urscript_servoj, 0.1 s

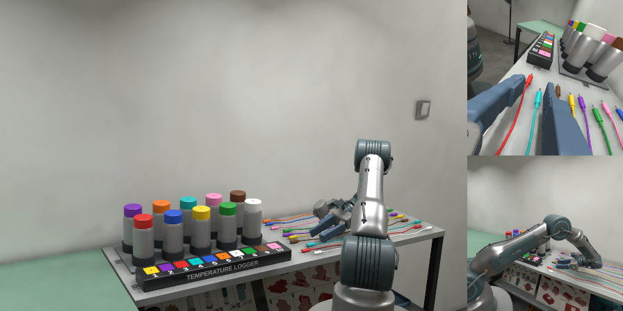R joints 57 56 78 44 101 29, 445 -329 49, 23 90 -37, 97 -23 5, 36. Torso joints 18. Base. Camera -544 979 691, 72 -66 -22, -67 -74 3
servoj([0.9978, 0.9826, 1.3629, 0.7716, 1.7613, 0.5113])
rq_move(152)
set_torso([0.018])
set_base([0.000, 0.000, 0.0000])

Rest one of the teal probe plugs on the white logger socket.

servoj([1.0043, 0.9751, 1.3886, 0.7885, 1.7369, 0.5110])
